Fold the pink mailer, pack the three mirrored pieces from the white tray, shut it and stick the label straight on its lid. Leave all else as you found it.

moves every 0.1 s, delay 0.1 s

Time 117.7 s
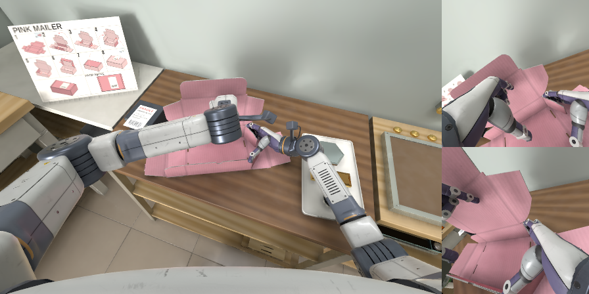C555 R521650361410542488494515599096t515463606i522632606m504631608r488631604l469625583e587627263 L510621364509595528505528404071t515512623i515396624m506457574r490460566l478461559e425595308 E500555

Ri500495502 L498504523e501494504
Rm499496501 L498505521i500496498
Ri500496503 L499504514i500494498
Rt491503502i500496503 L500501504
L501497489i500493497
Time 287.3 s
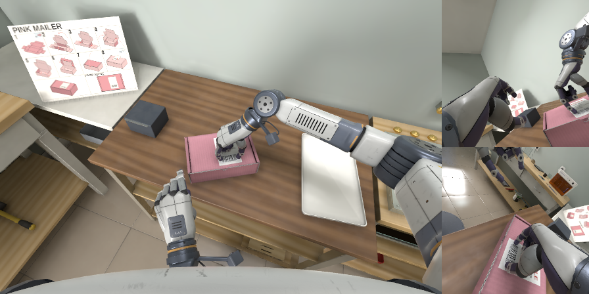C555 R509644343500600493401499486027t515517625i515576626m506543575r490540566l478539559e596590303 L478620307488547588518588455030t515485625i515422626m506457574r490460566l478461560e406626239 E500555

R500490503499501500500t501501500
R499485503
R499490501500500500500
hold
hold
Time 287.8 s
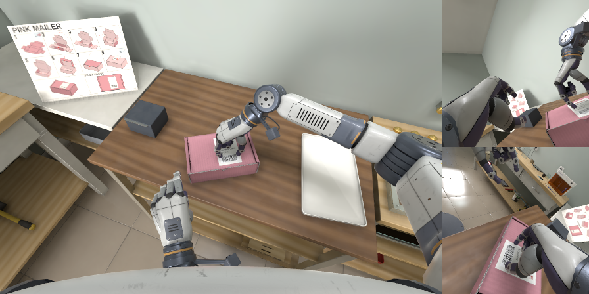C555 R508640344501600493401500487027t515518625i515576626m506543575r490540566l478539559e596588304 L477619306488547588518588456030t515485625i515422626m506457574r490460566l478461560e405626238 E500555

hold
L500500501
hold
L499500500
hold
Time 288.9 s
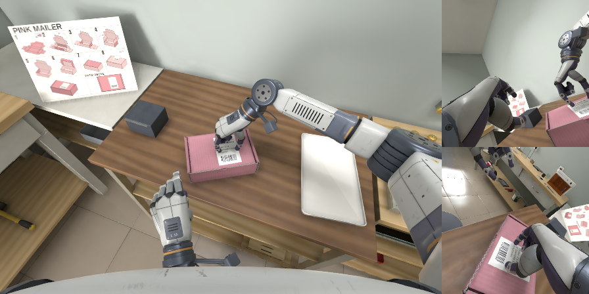C555 R507640351501600493401499485027t515518625i515576626m506543575r490540566l478539559e590588307 L477619307488547588518588456030t515485625i515422626m506457574r490460566l478461560e405626239 E500555

R495507523
R498508510e490498504
R500508502
R501505501
R500504500
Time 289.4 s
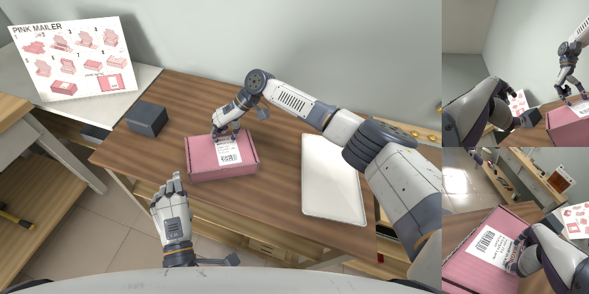C555 R505643362501600493401500483027t515518625i515576626m506543575r490540566l478539559e580587312 L477619307488547588518588456030t515485625i515422626m506457574r490460566l478461560e405626238 E500555

R500503500
R500497500
R501490500500499501500
R500490500
R500496499500500500500
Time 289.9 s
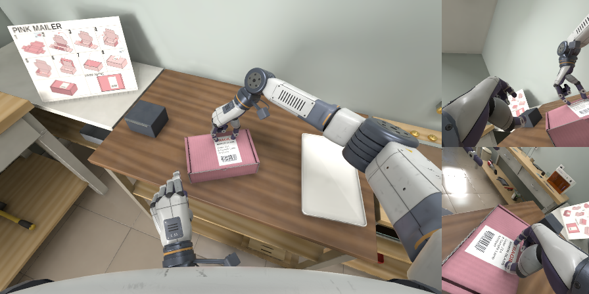C555 R505641362501600493401499483027t515518625i515576626m506543575r490540566l478539559e580586311 L477619307488547588518588456030t515485625i515422626m506457574r490460566l478461560e405626238 E500555

hold
hold
R514484498500502500500
R529468495500504500500
R541466493500504500500
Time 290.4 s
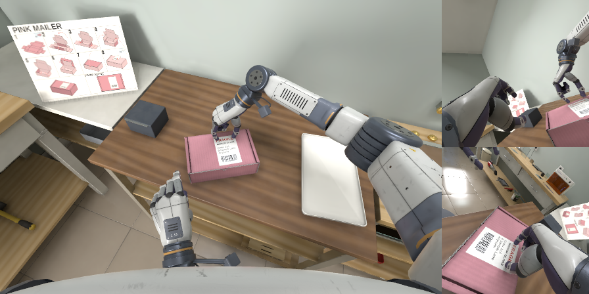C555 R507638361501600493401500484027t515518625i515576626m506543575r490540566l478539559e584585311 L477619306488547588518588456030t515485625i515422626m506457574r490460566l478461560e405626238 E500555

R546473492500504500500e542486485
R548479492499505500500
R548483493499505500500
R549485492500505499500
R550484492500504499500
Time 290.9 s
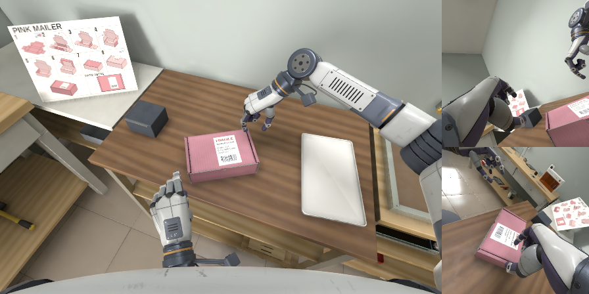C555 R533623357500600493400500493027t515518625i515576626m506543575r490540566l478539559e609578300 L477620307488547588518588456030t515485625i515422626m506457574r490460566l478461560e405626238 E500555

R550484492499504500500
R546485493499504500500e527487478
R529491496500503499500
R510496499
hold
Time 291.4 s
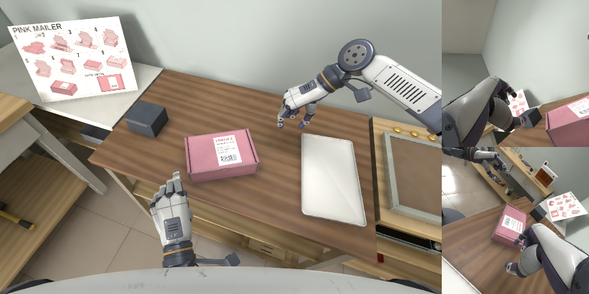C555 R554616354500600493400500500027t515518625i515576626m506543575r490540566l478539559e620573291 L477619307488547588518588456030t515485625i515422626m506457574r490460566l478461560e405626238 E500555

R499500501499500500500
hold
R500500500
hold
hold
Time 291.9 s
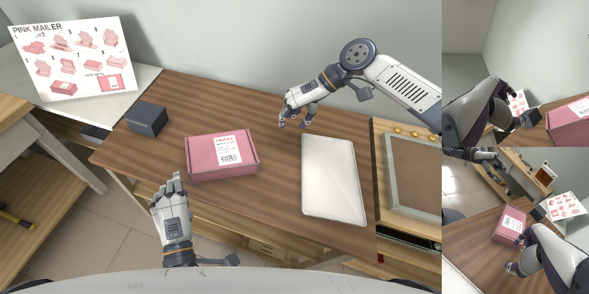C555 R554616354500600493400501500027t515518625i515576626m506543575r490540566l478539559e620573291 L477620307488547588518588456030t515485625i515422626m506457574r490460566l478461560e405626238 E500555

hold
hold
hold
hold
hold
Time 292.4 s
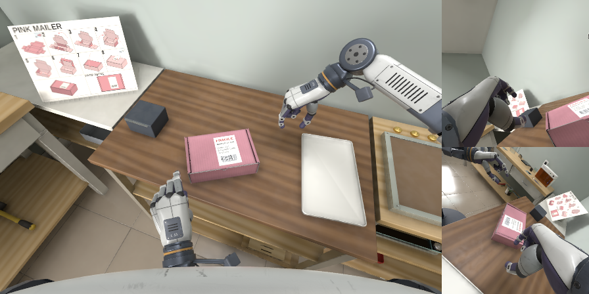C555 R554616354501600493400501500027t515518625i515576626m506543575r490540566l478539559e620573291 L477620307488547588518588456030t515485625i515422626m506457574r490460566l478461560e405626238 E500555

hold
hold
hold
hold
hold
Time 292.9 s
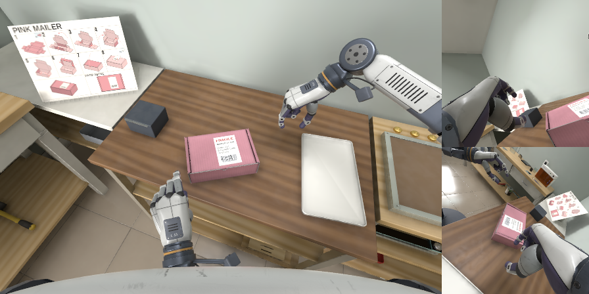C555 R554616354501600493400501500027t515518625i515576626m506543575r490540566l478539559e620573291 L477620307488547588518588456030t515485625i515422626m506457574r490460566l478461560e405626238 E500555

done
